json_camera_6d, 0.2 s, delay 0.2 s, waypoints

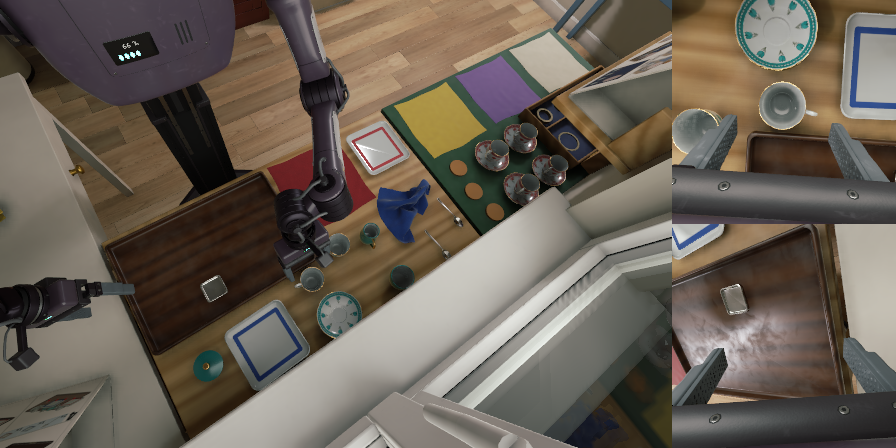R -474 159 658, 29 18 94, -87 45 18, 110. L -66 99 762, 6 59 81, -83 47 -28, 86. Base. Camera 886, 12 -35 -93
{"right": {"position": [-0.474, 0.159, 0.658], "rotation": [0.391, 0.876, -0.283, -0.875, 0.449, 0.182], "gripper": 0.110}, "left": {"position": [-0.066, 0.099, 0.762], "rotation": [0.548, 0.656, -0.520, -0.834, 0.475, -0.280], "gripper": 0.086}, "base": [0.000, 0.000, 0.000]}

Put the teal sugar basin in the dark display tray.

{"right": {"position": [-0.474, 0.159, 0.658], "rotation": [0.391, 0.876, -0.283, -0.875, 0.449, 0.181], "gripper": 0.110}, "left": {"position": [0.073, 0.095, 0.780], "rotation": [0.546, 0.646, -0.533, -0.834, 0.477, -0.275], "gripper": 0.091}, "base": [0.001, 0.000, 0.000]}
